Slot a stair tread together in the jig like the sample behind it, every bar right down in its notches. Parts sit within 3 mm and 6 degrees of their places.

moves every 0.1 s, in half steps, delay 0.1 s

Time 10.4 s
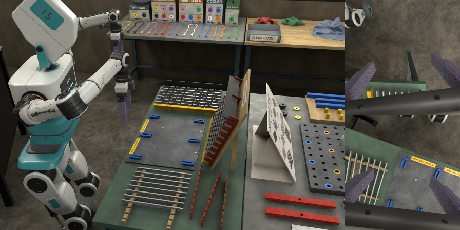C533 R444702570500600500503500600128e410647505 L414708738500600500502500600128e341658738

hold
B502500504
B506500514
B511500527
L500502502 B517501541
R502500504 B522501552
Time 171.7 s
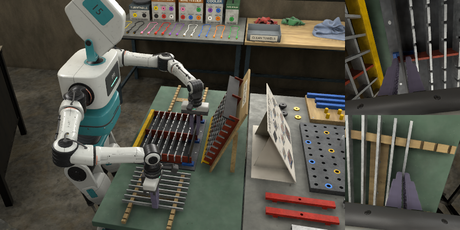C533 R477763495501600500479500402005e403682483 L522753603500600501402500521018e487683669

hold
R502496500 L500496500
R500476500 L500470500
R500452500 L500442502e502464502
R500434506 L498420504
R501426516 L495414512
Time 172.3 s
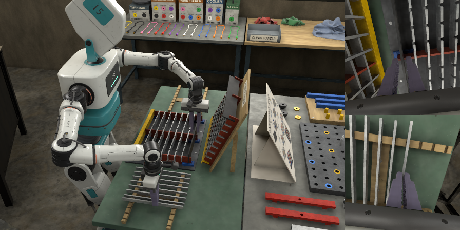C533 R477758495501600500479500402004e402681483 L522746603500600501402500521018e487680670

R505428540 L490420535
R508438566 L484432559
R512460587 L479456582e499476584
R512484597 L474482596
R513496601 L472496600
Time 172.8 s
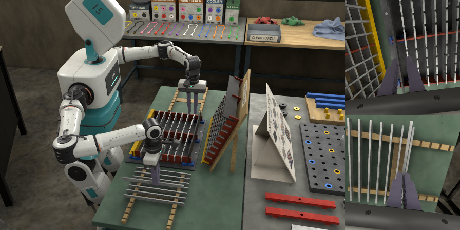C533 R478742508501600500479500402004e407679484 L519727615501600500402501521018e487670683

R513500601 L470500600
R513500601e565494518 L470502600
R513500601e568494526 L472502600
R513500601e568494530 L472502600
R513500601 L472502600
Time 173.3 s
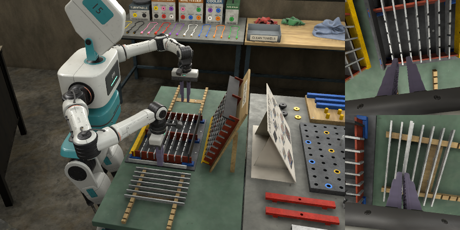C533 R482741539500600500479500402004e427678491 L510726646501600500402501521018e479672716

R513498601 L472500600
R513498601 L470500600500500502500
R512502595 L472500600
R512508587 L472500600
R508514564 L472500600e426502565
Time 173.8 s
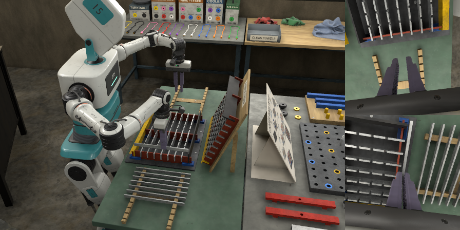C533 R485742567500600500479500402004e447678504 L502726674501600500402501521018e461675738

R505516540 L472500600e422502559
R503510518 L470500598e421506551
R500504504 L472500598e421506543
L474502594
L476506586
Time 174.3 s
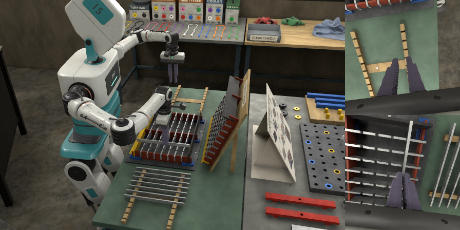C533 R486745574501600500479500402004e451680508 L494727701500600500402500521018e438676752

R500498500 L482512565
L489516543
L495512520
hold
L500500500
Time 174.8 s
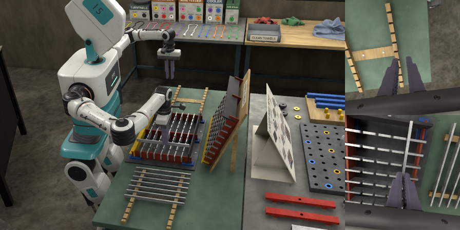C533 R486745574501600500479500402004e451679508 L491729714500600500402500521018e430677755

hold
hold
R500502500500502502500
R500508500
R500518500498500502500
R500526500
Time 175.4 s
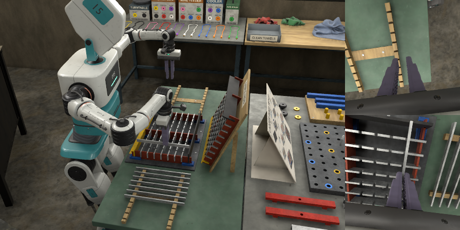C533 R486746574500600500478500402004e451680508 L491729714500600500402500521018e430677755

R500528500
R502524500
R502520500
R500520500
R500522498
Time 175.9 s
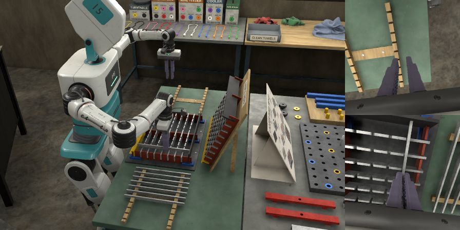C533 R486754574499600499479499402005e451684509 L491729714500600500402500521018e430677755

R502522498
R500512498
hold
hold
R500506498500500500513
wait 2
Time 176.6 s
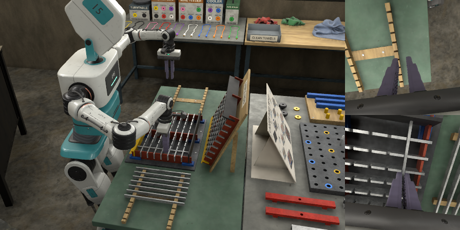C533 R486756574500600500479500402004e451685508 L491729714500600500402500521018e430677755

R500504500
hold
hold
R500488500
R500468500
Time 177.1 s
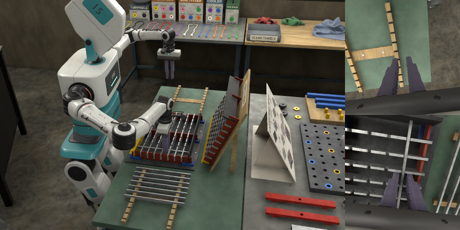C533 R486756574499600500478499402018e451685508 L491729714500600500402500521018e430677755

R497456486
R496456462e476472473
R492468436
R488484415
R490494402
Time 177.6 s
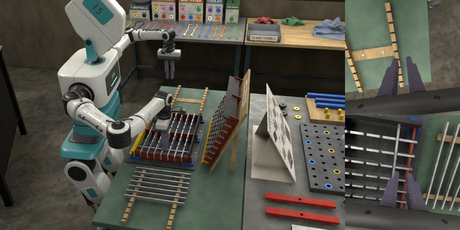C533 R485747564500600500479500402018e442680500 L491729714500600500402500521018e430677755

R487498399
R487500399
R487500399
R489500398
R489500398
